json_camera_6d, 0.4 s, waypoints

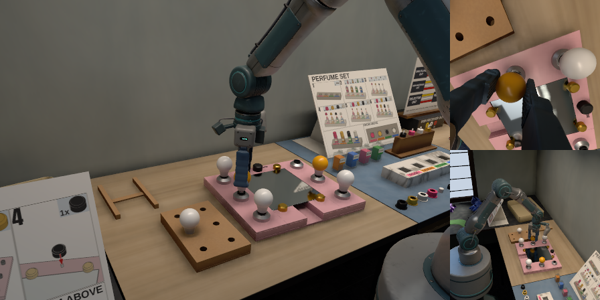R 48 66 947, -5 92 39, 16 -38 91, 42. Base. Camera 514, 4 -92 -39
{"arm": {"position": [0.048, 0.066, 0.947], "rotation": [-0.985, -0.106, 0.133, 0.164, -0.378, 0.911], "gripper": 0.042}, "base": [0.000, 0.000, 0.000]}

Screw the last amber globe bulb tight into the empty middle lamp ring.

{"arm": {"position": [0.056, 0.068, 0.944], "rotation": [-0.813, -0.257, 0.522, 0.580, -0.297, 0.758], "gripper": 0.054}, "base": [0.000, 0.000, 0.000]}
